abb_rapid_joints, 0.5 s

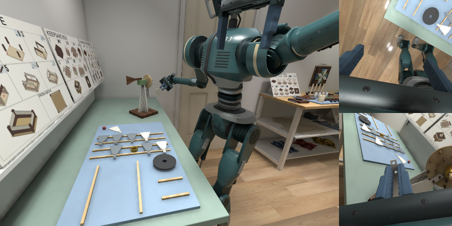R joints -45 23 70 87 128 -105 38, 133 -499 978, 72 68 -17, 55 -40 73, 10. L joints 142 67 -107 115 -58 109 -129, 331 301 1242, 0 -1 -100, 0 -100 1, 110. Torso joints 460. Base. Camera 665 569 1209, -46 -82 -34, -88 48 4
T_ROB_R: MoveAbsJ [-44.6,22.7,70.1,86.9,128.3,-105.4,38.1], vmax, fine, tool0;
T_ROB_R: g_MoveTo 10.4;
T_ROB_L: MoveAbsJ [141.5,67.1,-106.8,115.0,-58.3,109.2,-129.3], vmax, fine, tool0;
T_ROB_L: g_MoveTo 110.0;
Set_torso [460.5];
Set_base [0.0,0.0,0.0];

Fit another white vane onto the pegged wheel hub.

T_ROB_R: MoveAbsJ [-31.5,35.0,72.1,64.3,133.8,-105.4,13.8], vmax, fine, tool0;
T_ROB_R: g_MoveTo 0.4;
T_ROB_L: MoveAbsJ [141.5,67.3,-106.8,115.1,-58.3,109.2,-129.3], vmax, fine, tool0;
